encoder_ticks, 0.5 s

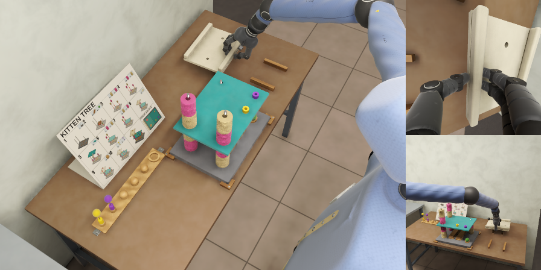R joints 79 56 -110 62 -36 8 90, 939 -681 98, 42 8 -90, 88 18 43, 19, tips 0 -19 176, 15 22 179, -15 23 178. Torso joints 795. Base. Camera 112 474 1501, 37 -42 -83, -76 -65 -1
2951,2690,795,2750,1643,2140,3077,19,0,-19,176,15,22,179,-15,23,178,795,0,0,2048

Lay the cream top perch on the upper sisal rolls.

3070,2756,777,2877,1554,2188,2936,4,0,8,163,15,-2,169,-15,1,170,793,0,0,2048
